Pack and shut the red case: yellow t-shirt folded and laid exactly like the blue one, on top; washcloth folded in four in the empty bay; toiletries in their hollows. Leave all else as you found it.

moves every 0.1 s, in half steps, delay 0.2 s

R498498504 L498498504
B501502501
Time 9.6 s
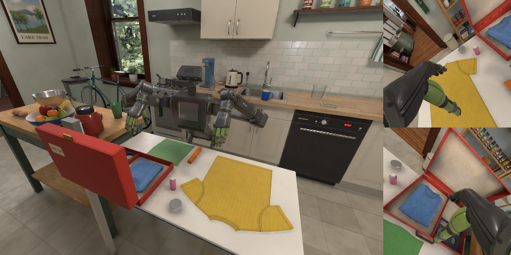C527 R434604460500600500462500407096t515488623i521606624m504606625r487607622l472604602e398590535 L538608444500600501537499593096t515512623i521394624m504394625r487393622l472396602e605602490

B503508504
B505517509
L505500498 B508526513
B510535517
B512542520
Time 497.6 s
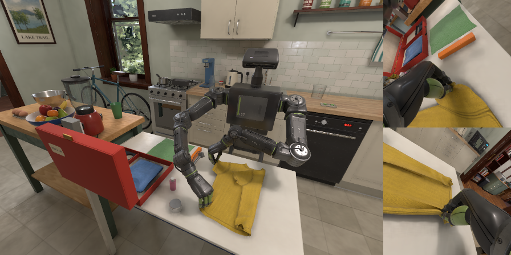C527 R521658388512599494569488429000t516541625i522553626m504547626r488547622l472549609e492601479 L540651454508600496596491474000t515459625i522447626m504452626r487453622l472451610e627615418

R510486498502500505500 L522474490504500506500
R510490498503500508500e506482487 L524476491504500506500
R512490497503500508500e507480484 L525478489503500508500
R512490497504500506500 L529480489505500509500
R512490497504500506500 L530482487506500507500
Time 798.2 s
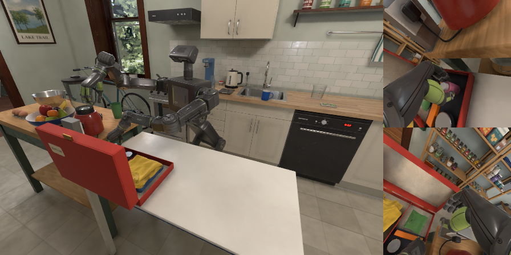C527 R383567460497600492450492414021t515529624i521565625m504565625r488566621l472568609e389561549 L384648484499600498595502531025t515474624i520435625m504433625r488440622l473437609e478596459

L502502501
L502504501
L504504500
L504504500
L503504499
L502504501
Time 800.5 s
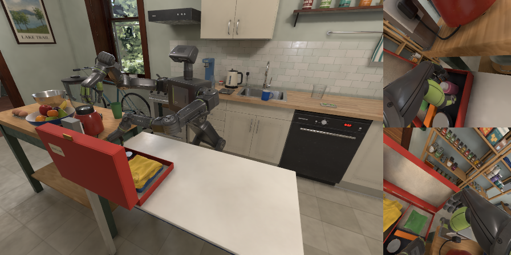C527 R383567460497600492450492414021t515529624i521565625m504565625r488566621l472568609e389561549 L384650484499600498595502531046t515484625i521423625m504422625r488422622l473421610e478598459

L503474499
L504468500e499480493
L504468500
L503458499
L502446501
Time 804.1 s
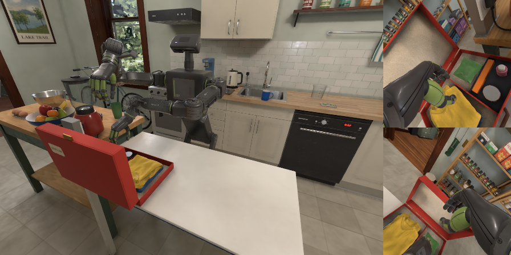C527 R420552427499600492481492402021t515529624i521565625m504565625r488566621l472568609e395545517 L414617450500600497580502560046t515484625i521423625m504422625r488422622l473421610e507572454

B500500564
R501496503498500499500 B500500556
B500500546
B500500534
B500500521
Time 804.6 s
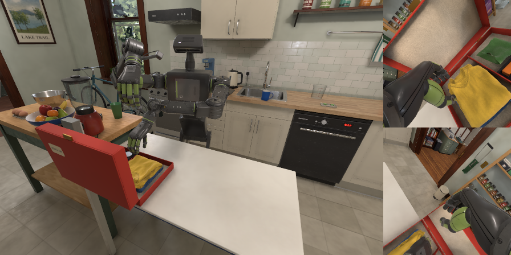C527 R454552411502600491505491400021t515529624i521565625m504565625r488566621l472568609e409545491 L442617432500600497563502577046t515484625i521423625m504422625r488422622l473421610e532572458

hold
hold
R495498502500502500500t500498500i500502500m500502500r500501500l500501500 L505496502500502500500 B500500500
R469502495502508501500t500496500i500503500m500503500r500503500l500503500 L535492500500508500500
R443506490503514499500 L567488497500516500500
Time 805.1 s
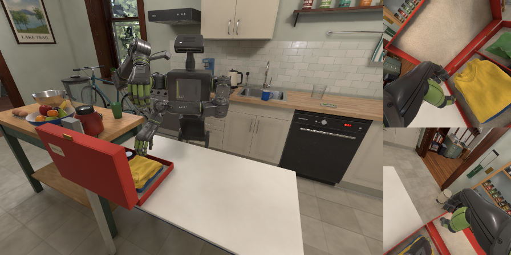C527 R461552408502600491510491401021t515529624i521565625m504565625r488566621l472568609e413545485 L448617429500600497559502580046t515484625i521423625m504422625r488422622l473421610e539572461

R431508487503516499500 L582488497500520500500
R428508486504518502500 L583486499502520501500
R427508488504518502500 L581486498502520501500
R427508488504518500500 L580486498500522500500e583492506
R425508487504518500500 L581486498501520498500
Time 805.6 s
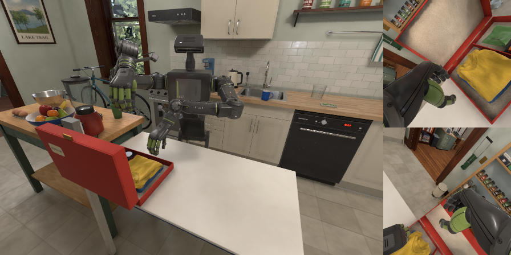C527 R444554405501600494496494400028t515525624i521568625m504568625r488569621l472571609e409547487 L467614428500600498571502570046t515484625i521423625m504422625r488422622l473421610e557573459

R425506487502518501500 L581486498501520498500
R427506488502518501500 L580486498503520499500
R427508488504518500500 L580486498503520499500
R428508486504518500500 L580486498500520500500
R428508486502518501500e505488498 L581488498500520500500
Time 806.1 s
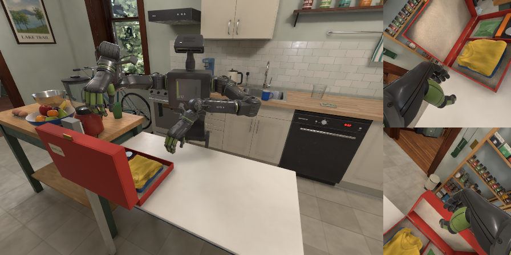C527 R424557401501600497479498402028t515525624i521568625m504568625r488569621l472571609e406547488 L488611427500600499583501555046t515484625i521423625m504422625r488422622l473421610e579571463

R427506488502518501500e507484499 L581488498501520498500
R424506489502518501500 L580486498501520498500
R425508487502518501500 L580486498503520499500
R429510487502518501500 L575490498503520499500
R450514489502512501500 L556490496500516500500
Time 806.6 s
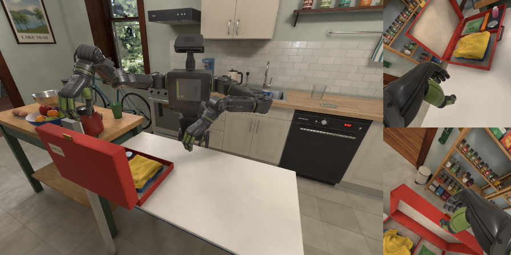C527 R403560396501600501463501407028t515525624i521568625m504568625r488569621l472571609e407544489 L510608427500600499592501538046t515484625i521423625m504422625r488422622l473421610e596570470

R473522492 L535490496500510500500
R481524494 L523490497501508498500
R478526495 L520490498501508498500
R480526496 L521490496500508500500
R484524497 L523490497500506500500
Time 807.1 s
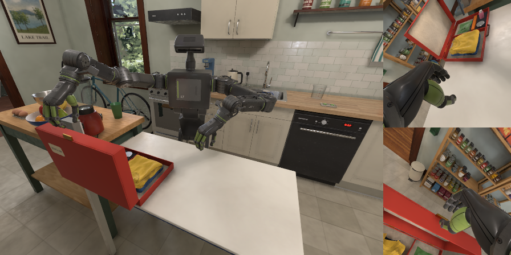C527 R392565393501600502457502410028t515525624i521568625m504568625r488569621l472571609e413541486 L522606425500600500596500527046t515484625i521423625m504422625r488422622l473421610e603570475

R490514502 L515494500500504500500
hold
hold
hold
hold
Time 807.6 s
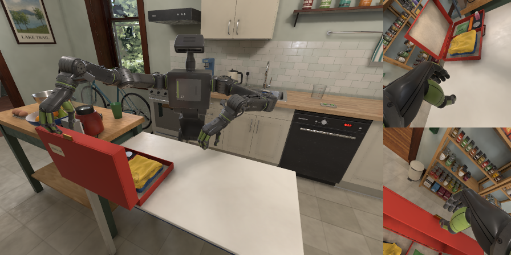C527 R389569392501600502457502410028t515525624i521568625m504568625r488569621l472571609e415542484 L525604425499600500597501523046t515484625i521423625m504422625r488422622l473421610e605570476

R502498505
L497498503
hold
hold
hold
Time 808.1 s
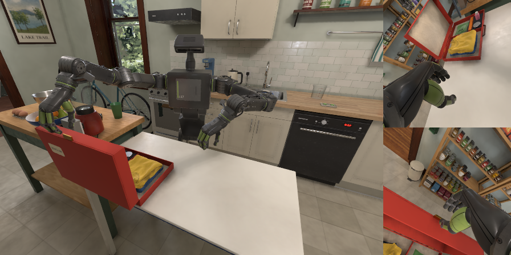C527 R389569392501600502457502410028t515525624i521568625m504568625r488569621l472571609e416542484 L525604425500600500597500523046t515484625i521423625m504422625r488422622l473421610e605570476

R501508507
R502516510
R502522510
R502520510
R502520510
R502520510
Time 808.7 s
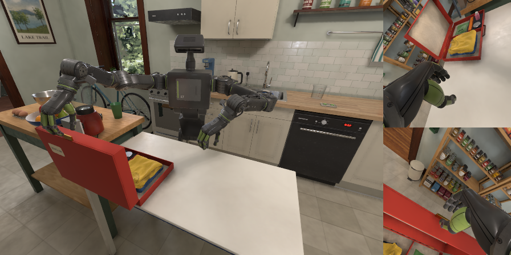C527 R390572392501600502457502410028t515525624i521568625m504568625r488569621l472571609e411546486 L525604425500600500597500523046t515484625i521423625m504422625r488422622l473421610e605570476

R503518508
R501518507
R502510505
hold
hold
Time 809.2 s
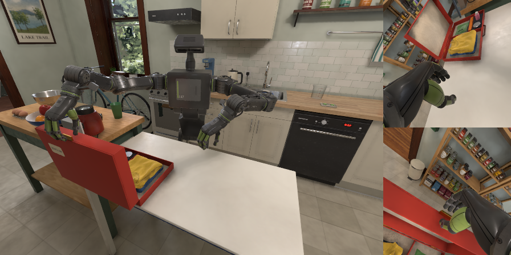C527 R390578393501600502457502410028t515525624i521568625m504568625r488569621l472571609e406552488 L525604425500600500597500523046t515484625i521423625m504422625r488422622l473421610e605570476

hold
hold
R500498504
R499498506
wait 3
R504496511
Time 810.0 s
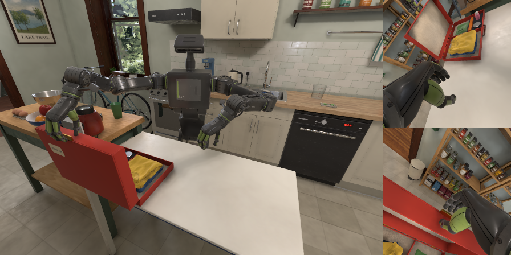C527 R390579393501600502457502410028t515525624i521568625m504568625r488569621l472571609e405552488 L525604425500600500597500523046t515484625i521423625m504422625r488422622l473421610e605570476

R507494518497500501500
R507494523
R509496524496500500500
R510496522496500500500e475504517
R510496522497500503500e479506519
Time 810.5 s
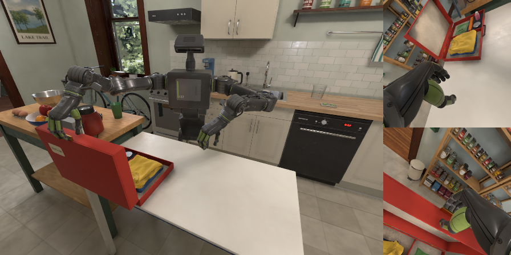C527 R391578396500600501457500410028t515525624i521568625m504568625r488569621l472571609e401554491 L525604425500600500597500523046t515484625i521423625m504422625r488422622l473421610e605570476

R510494522497500503500e482508516 Le497494497
R511496525497500503500
R512496527496500500500
R512498527496500500500 L501500503
R512496527497500503500
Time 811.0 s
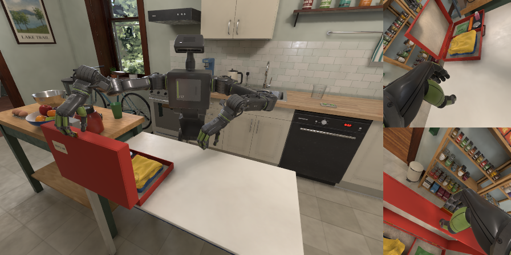C527 R393577401498600496457496410028t515525624i521568625m504569625r488569621l472571609e393556496 L525604425500600500597500523046t515484625i521423625m504422625r488422622l473421610e605569476

R511498525497498503500
R506498516
hold
R501498503
hold
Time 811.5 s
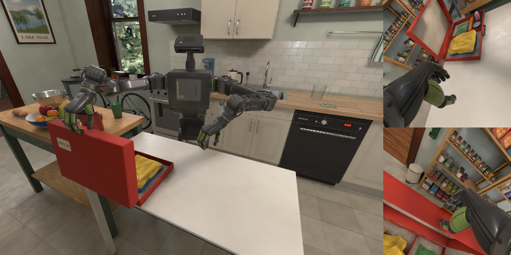C527 R396577406496600493458492410028t515525624i521568625m504568625r488569621l472571609e388559501 L525605425500600500597500523046t515484625i521423625m504422625r488422622l473421610e605569476

hold
hold
R506496511497500501500t500502500i500498500r500497500l500497500
R511498520495500502500t501508499i500495499m500498500r500494500l500494500
R511498525495502502500t501516496i500491498m500496499
R512498527495500502500t502520494i500489497m500494498r500499500l501500500
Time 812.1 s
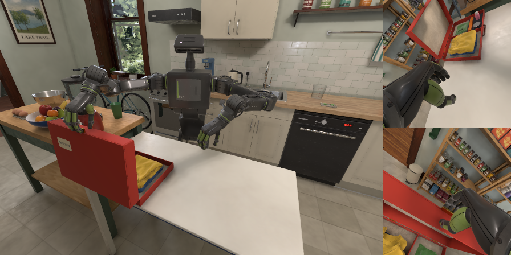C527 R396577407496600492458491410027t515526624i521568626m504568625r488567621l472569609e388559502 L525605425500600500597500523046t515484625i521423625m504422625r488422622l473421610e605569476

R513500530495500502500t501515495m500494498r500497500l501497500
R513502530495500502500t499488504i500505502m500501501r500502500l500502500
R515502531495500502500t498483505i500507502
R515502531497500503500t498483505i500507502
R515502531495500502500t499495501i500502500
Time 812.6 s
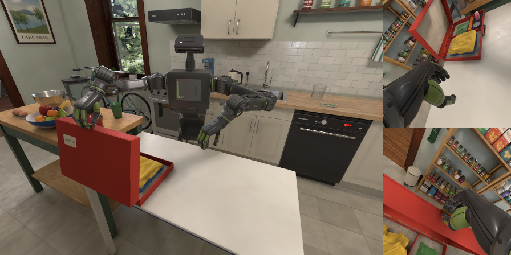C527 R400577414494599486458485411011t516536622i521562625m504563624r488564622l472566609e383562507 L525605425500600500597500523046t515484625i521423625m504422625r488422622l473421610e605569476

R513502530495500502500t500501500
R512504532495500502500i500499500
R514504532495500502500i500499500
R516506533494500504500e489502519
R516508533494500504500e489502521
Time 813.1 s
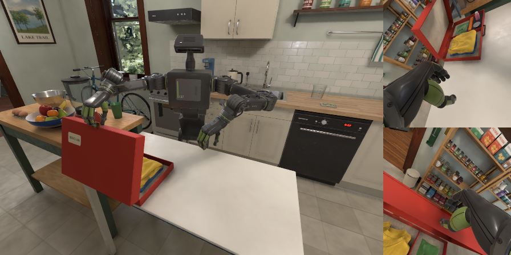C527 R403579422491598481458479412023t515528625i521566626m504565625r488566622l472568609e379564513 L525605425500600500597500523046t515484625i521423625m504422625r488422622l473421610e605569476

R518510534495500502500e489504521
R517510536495500502500
R515510535494500504500t501501499
R516512533492500503500
R515512531494500504500
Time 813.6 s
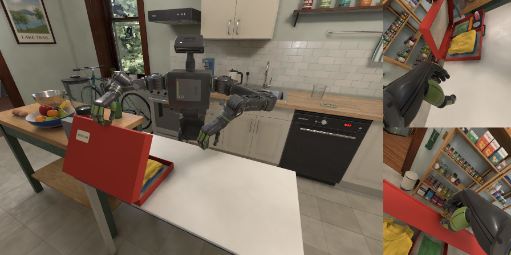C527 R407581431488596475459473413023t515528625i521565625m504565625r488566622l472568609e376565520 L525605425500600500597500523046t515484625i521423625m504422625r488422622l473421610e605569476

R514510528495500502500
R511508525495500502500
R509506519
R504502511
hold
